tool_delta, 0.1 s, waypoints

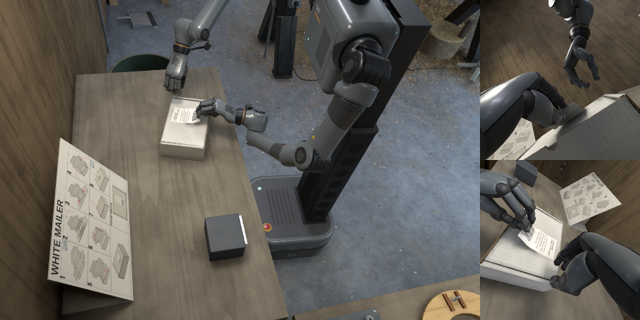R -140 969 1085, -2 100 -1, -32 -1 -95, 20, tips 17 29 123, 25 65 125, 6 65 125, -14 65 121. L -49 995 991, -86 51 7, 51 86 -4, 0, tips 17 -41 123, 24 -54 124, 6 -54 123, -13 -51 120. Base. Camera 1105, 8 79 61, 99 -10 0

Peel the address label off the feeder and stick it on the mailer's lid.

R526558516500500500500t500500500i500500500r500500500 L500499500500499499500t501495499i500503498m500502499r500500500 B500500500
